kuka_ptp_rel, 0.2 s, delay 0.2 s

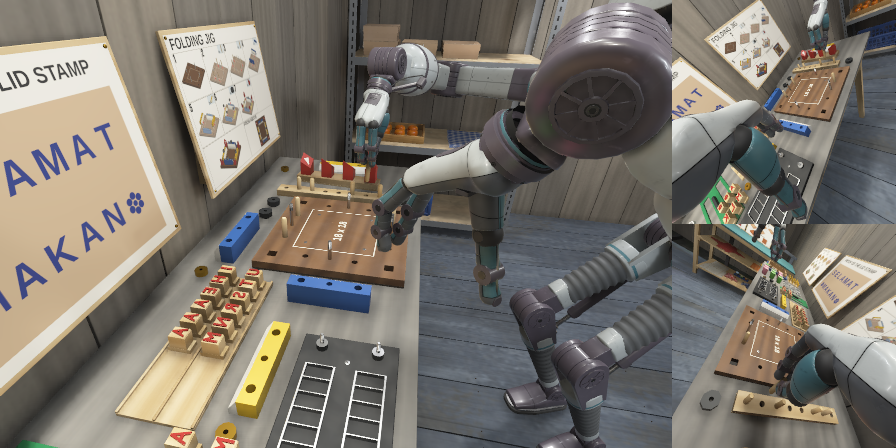R joints 106 71 -61 121 94 -61 -6, 655 -236 129, 5 6 -100, 59 80 8, 1, tips 21 47 153, 33 68 155, 9 67 154. L joints 112 67 -54 102 105 -80 -25, 711 338 213, 0 0 -100, -50 86 0, 119, tips 22 14 152, 30 -130 154, 6 -130 154. Torso joints 288. Camera 893 695 479, -14 -86 -50, -99 15 1

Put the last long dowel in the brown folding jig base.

R: PTP_REL {A1 2.65, A2 -4.77, A3 -2.09, A4 1.38, A5 -5.30, A6 -1.41, A7 9.04}
R: GRIP(0.3)
L: PTP_REL {A1 0.11, A2 -0.03, A3 0.03, A4 0.04, A5 -0.01, A6 -0.08, A7 0.10}
